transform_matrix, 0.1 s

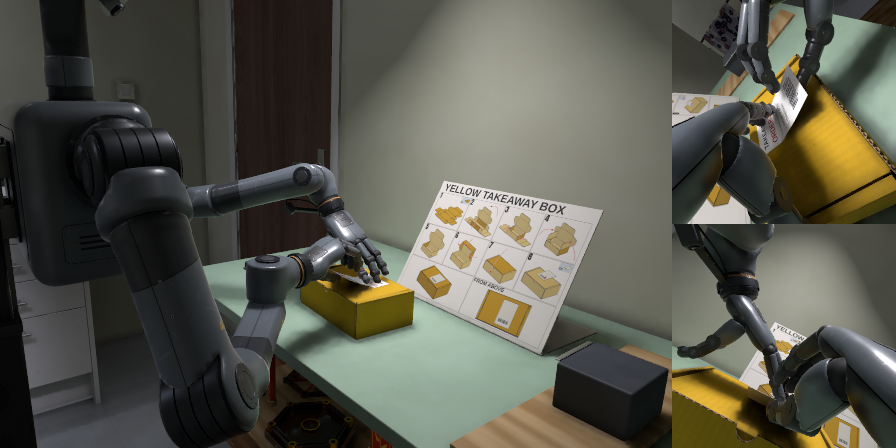R 521 -57 917, 74 23 -63, 65 -3 76, 20, tips 17 28 123, 25 64 125, 6 64 125, -14 64 121. L 591 11 880, 17 3 -99, -1 100 3, 96, tips 17 36 107, 32 -134 106, 6 -137 114, -21 -135 106. Base. Camera -109 -876 1261, 58 78 -23, 80 -60 2
right matrix: -0.162 0.647 0.745 0.521 0.972 -0.026 0.233 -0.057 0.170 0.762 -0.625 0.917; gripper: 0.020; thumb: 0.017 0.028 0.123; index: 0.025 0.064 0.125; middle: 0.006 0.064 0.125; ring: -0.014 0.064 0.121
left matrix: -0.985 -0.011 0.170 0.591 -0.006 1.000 0.028 0.011 -0.170 0.026 -0.985 0.880; gripper: 0.096; thumb: 0.017 0.036 0.107; index: 0.032 -0.134 0.106; middle: 0.006 -0.137 0.114; ring: -0.021 -0.135 0.106
base: 0.000 0.000 0.000

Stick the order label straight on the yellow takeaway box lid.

right matrix: -0.162 0.649 0.744 0.522 0.972 -0.026 0.234 -0.057 0.171 0.761 -0.626 0.917
left matrix: -0.987 -0.012 0.158 0.591 0.000 0.997 0.077 0.012 -0.158 0.076 -0.985 0.871; thumb: 0.017 0.037 0.106; index: 0.032 -0.138 0.103; middle: 0.006 -0.129 0.119; ring: -0.021 -0.134 0.107
